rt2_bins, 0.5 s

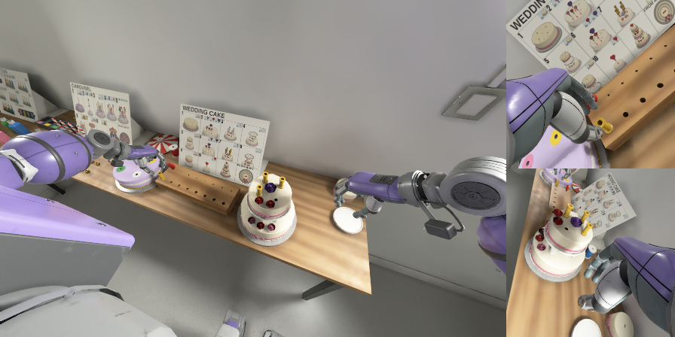R 386 -130 245, 0 1 -100, 50 86 1, 30, tips 15 24 125, 23 69 125, 6 70 125, -10 40 66. L 399 562 116, 0 0 -100, -97 24 0, 28, tips 15 -25 125, 24 -68 126, 6 -68 126, -10 -40 66. Base. Head 20 48. Camera 99 27 636, 63 23 -74, 34 -94 0

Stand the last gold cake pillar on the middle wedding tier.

0 128 128 128 128 128 128 175 128 128 128 128 128 128 128 128 128 128 128 128 129 129 103 128 128 128 181 128 128 128 128 128 128 128 128 128 128 128 128 128 128 128 128 128
